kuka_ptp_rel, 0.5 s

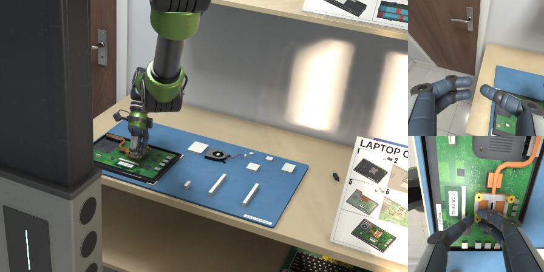R joints -36 24 55 17 -112 28, 440 69 899, 5 0 -100, 99 16 5, 5, tips 0 -12 146, 12 10 147, -12 10 147. L joints 42 -13 129 57 -96 58, 461 371 1151, 71 15 -68, 18 -98 -2, 12, tips 0 15 129, 12 -14 130, -12 -14 131. Torso joints 819. Base. Camera -997 -737 1854, 82 33 -47, 41 -91 7

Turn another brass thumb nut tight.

R: PTP_REL {A1 3.03, A2 -5.23, A3 7.80, A4 15.45, A5 12.47, A6 32.91}
R: GRIP(0.0)
R: SET_thumb({thumb_x 0.0, thumb_y 7.0, thumb_z -3.1})
R: SET_index({index_x 0.0, index_y -3.5, index_z -1.6})
R: SET_middle({middle_x 0.0, middle_y -3.9, middle_z -2.5})
